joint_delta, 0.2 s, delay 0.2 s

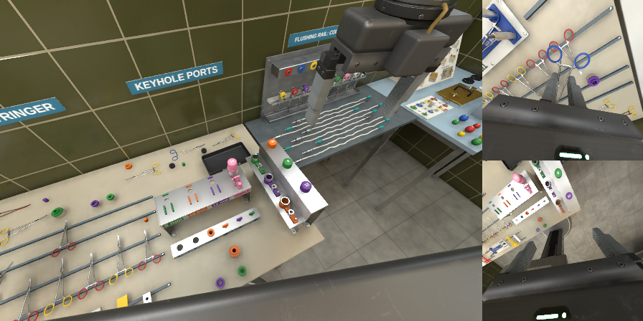R joints 145 34 -89 129 -84 55 -171, 327 -205 522, 0 0 -100, 0 -100 0, 110. L joints 69 105 -98 106 -61 -3 60, 209 661 118, 0 1 -100, 50 87 1, 20. Torso joints 830. Base. Camera 124 -10 699, 61 -9 -79, -14 -99 0

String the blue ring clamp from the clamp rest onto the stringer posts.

R500500500500500499500500 L457575443707578399340497 B500500500
